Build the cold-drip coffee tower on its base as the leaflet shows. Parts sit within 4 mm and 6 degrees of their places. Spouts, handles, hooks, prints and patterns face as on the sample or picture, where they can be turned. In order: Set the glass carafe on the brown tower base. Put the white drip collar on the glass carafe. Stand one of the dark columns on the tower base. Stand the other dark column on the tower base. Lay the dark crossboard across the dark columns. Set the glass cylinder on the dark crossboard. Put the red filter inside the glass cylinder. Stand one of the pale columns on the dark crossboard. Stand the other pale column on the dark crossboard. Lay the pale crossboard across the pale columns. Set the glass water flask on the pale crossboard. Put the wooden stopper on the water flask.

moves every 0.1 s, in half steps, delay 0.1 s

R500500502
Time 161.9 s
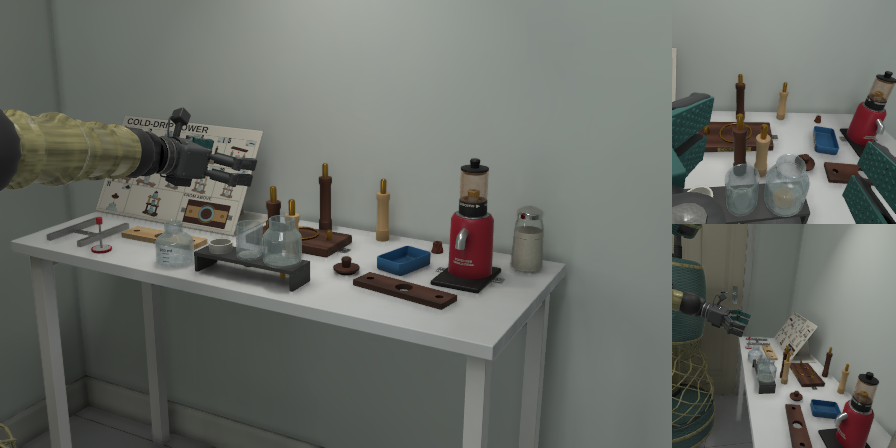C518 R451596644563525573572515432112e398554486

R488498512495500505500
R469498532486498512460
R454504548477496517460e526394565
R445516556473496520460e532396578
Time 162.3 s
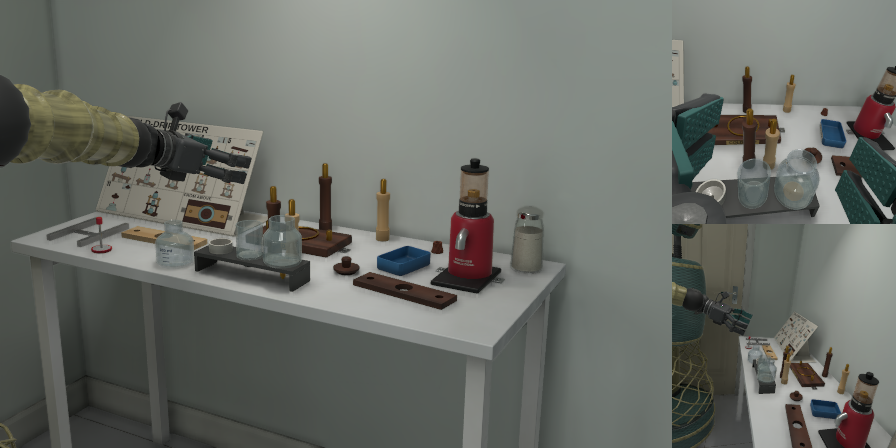C518 R445596650560537571572514432078e401540494

R441524556472496522483e535408586
R442532550472496524500e529400598
R443534552472496524500e519386612
R443532554470494524500e509382625
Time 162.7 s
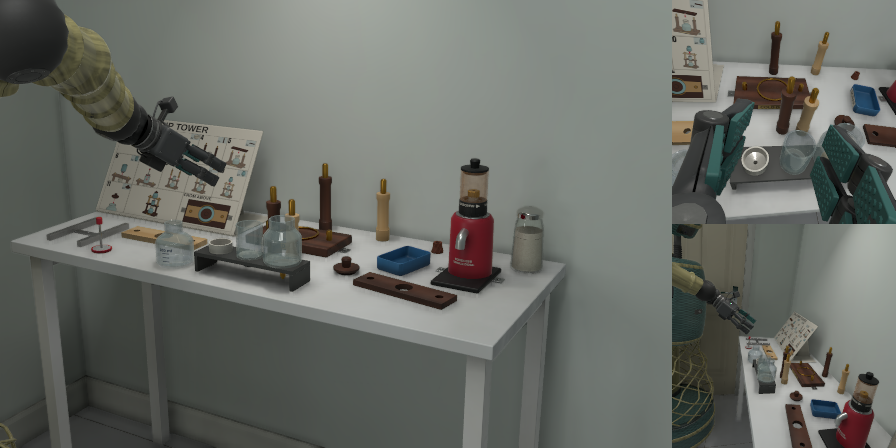C518 R432603661550560562572512431062e408518516

R437534557471494520500e505390636
R432538560473494516500
R432544562474494512500
R436542563474494510500
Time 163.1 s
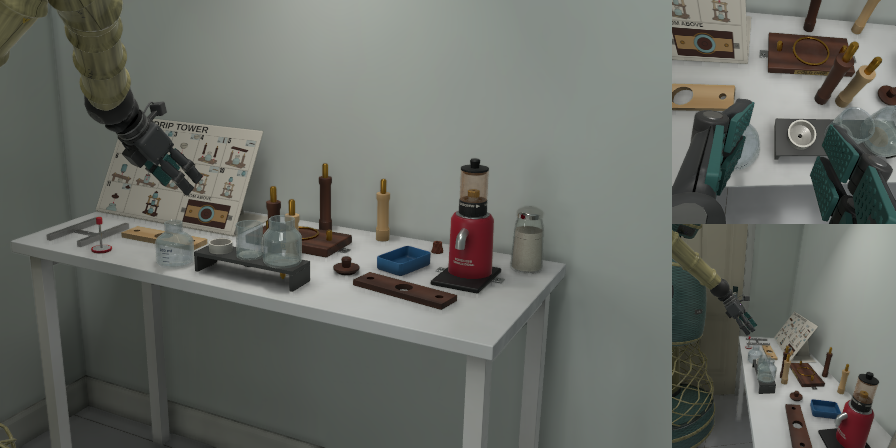C518 R418611675539578549573507432062e409497548

R449546555476496510500
R473548544481496507500e500472619
R493544529487496506500e496482590
R501532516491498505500e499492557
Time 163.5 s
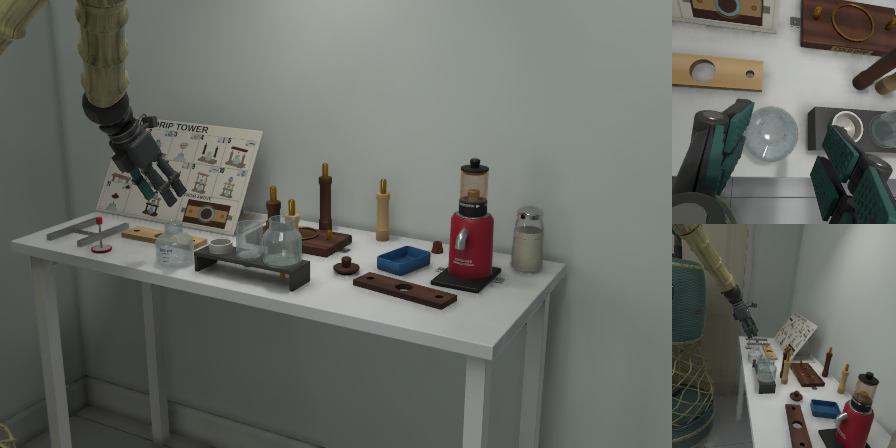C518 R411622685533587538575501434062e409490576

R503518509495498503500e504500527
hold
hold
hold
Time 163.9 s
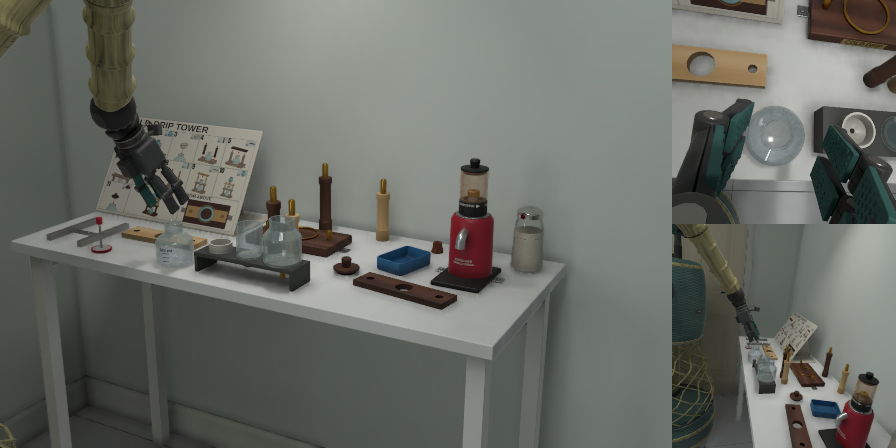C518 R411624686531588536576500435062e409490579

R500502502
R507520509
R511538518
R513544520
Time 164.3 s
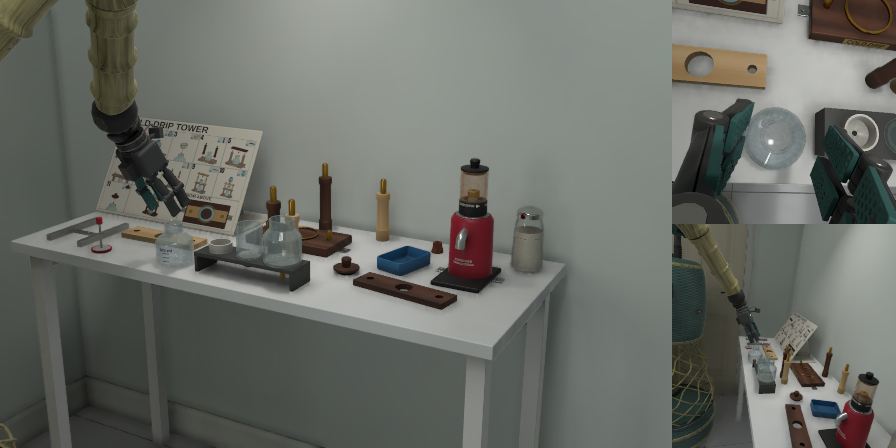C518 R412628688531588536576500435062e412493583

R511540518
R510530514
R507520509
R503510505
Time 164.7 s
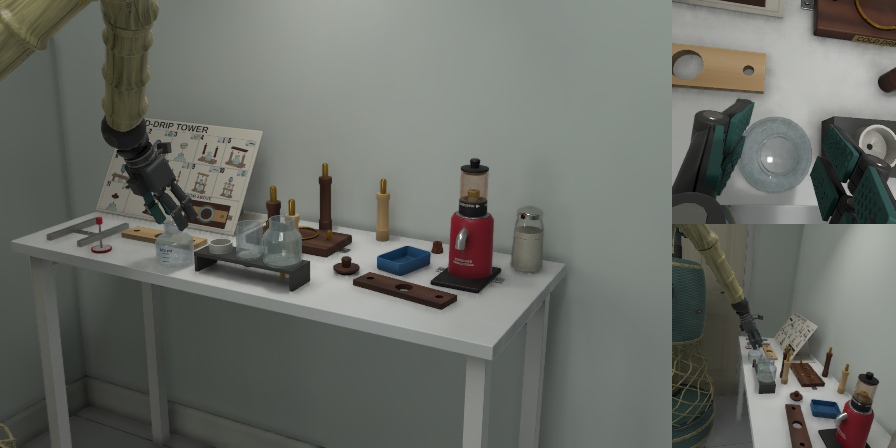C518 R415636691531588536576500435062e417499588

hold
hold
R500500500500500500471
hold
hold
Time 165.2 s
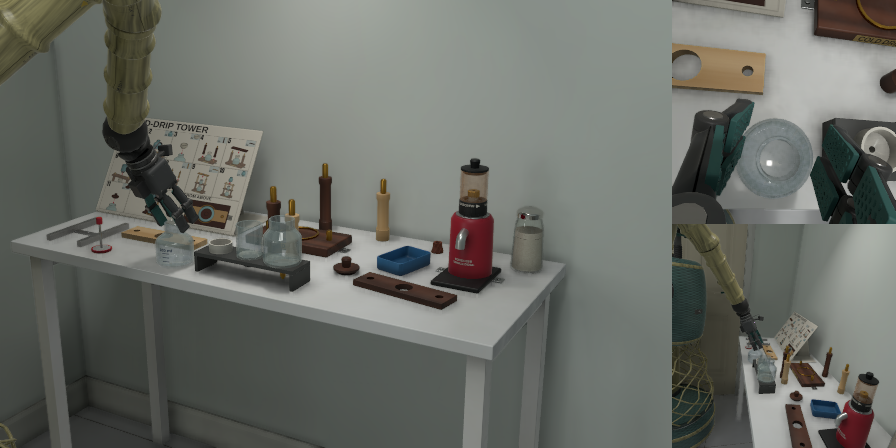C518 R415636691531588536576500435054e418499588

hold
R500494500
R500476500
R500452500500502500494
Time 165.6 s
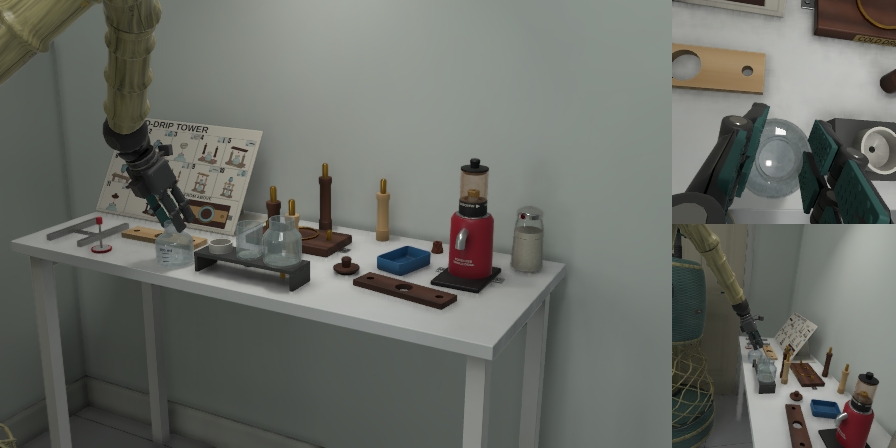C518 R415635691531588536576500435038e416498587

R504426503500504500500
R513410508500504500500
R528404514498504500500
R543408523498506500500
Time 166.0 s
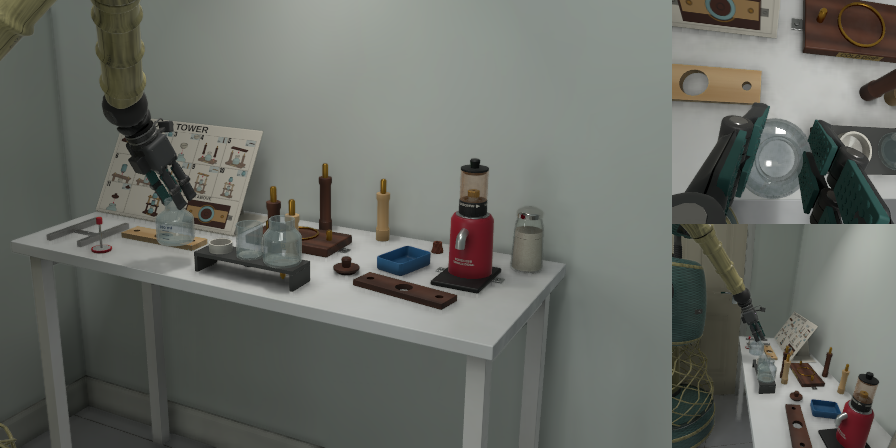C518 R417618692532588536574500433037e405486581

R562424532500506500500
R577440538500506500500
R586458544500506500500
R590472546502506498500
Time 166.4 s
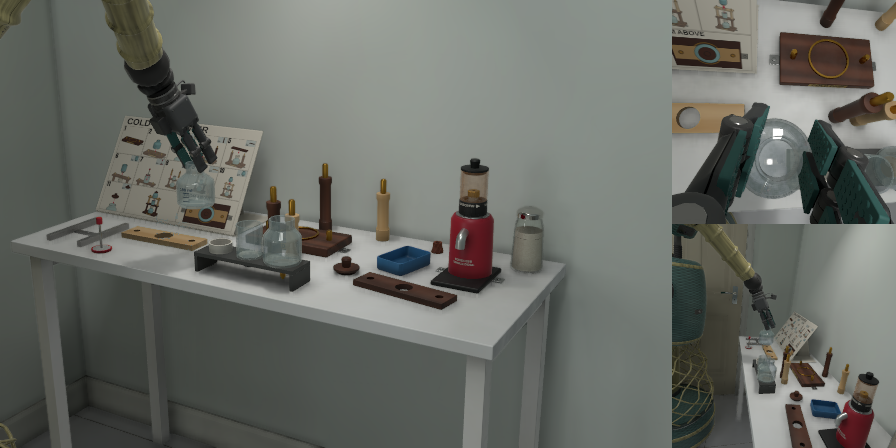C518 R432602699533588533571500429037e406487580

R592482549502506498500
R594488547500506498500
R596490547500506498500
R594494549
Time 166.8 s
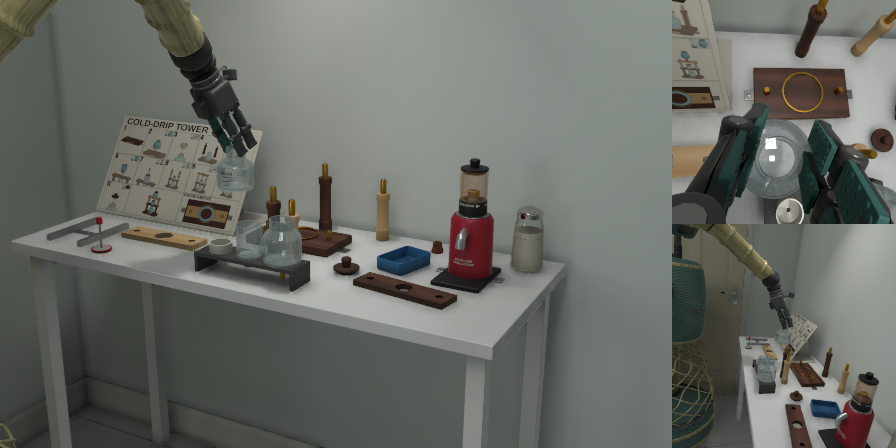C518 R453599710534588532568500426037e413494587

R592504549500504498500
R590522544500506498500
R575546538502506498500
R554564529503506496500
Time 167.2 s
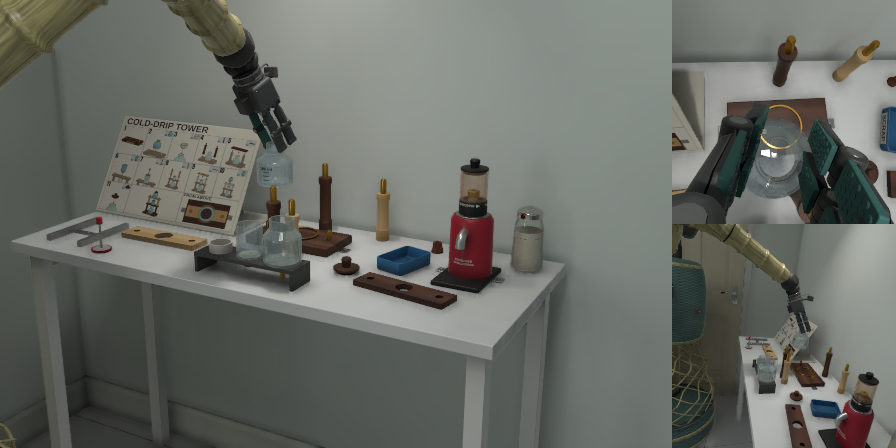C518 R473602720535589530565500424037e421505598

R532568515501504496500
R515562508500504498500
R506546503
R500532500
